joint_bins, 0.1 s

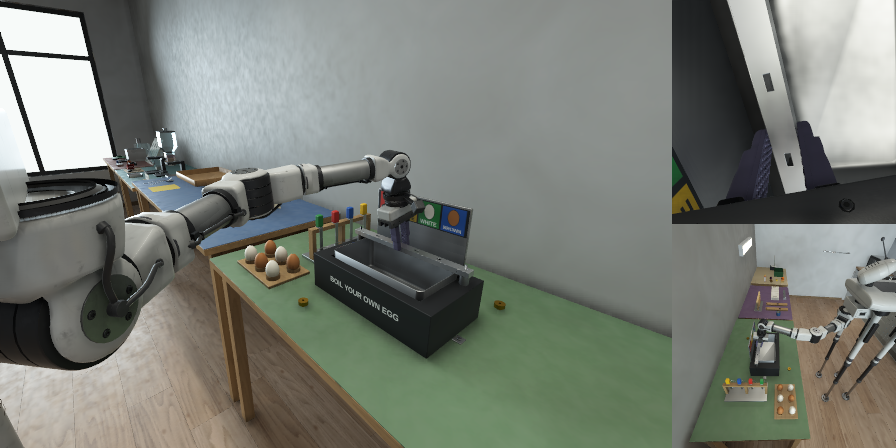R joints -41 93 87 59 90 84 74, 927 124 934, 18 -4 -98, -98 3 -18, 25. Torso joints 628. Base. Camera 271 -361 1275, 62 71 -33, 76 -65 -1

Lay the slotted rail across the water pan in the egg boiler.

128 128 128 128 128 128 128 92 128 128 128 128
